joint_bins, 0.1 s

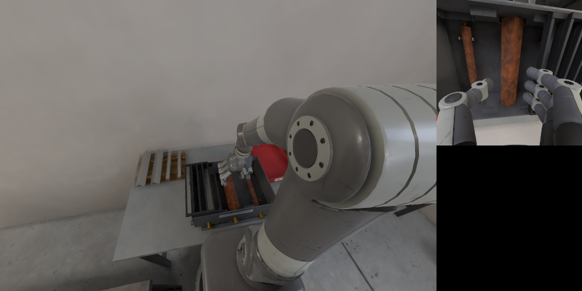R joints 17 -2 10 137 -3 53 -119, 390 1 164, 0 14 -99, 0 99 14, 65, tips 0 -45 176, 30 43 178, 0 43 178, -30 43 178. Torso joints 742. Base. Camera 19 143 788, 68 -12 -72, -18 -98 0

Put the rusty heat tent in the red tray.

127 133 129 131 131 119 131 109 128 128 128 128 128 128 128 128 128 128 128 128 128 128 128 128
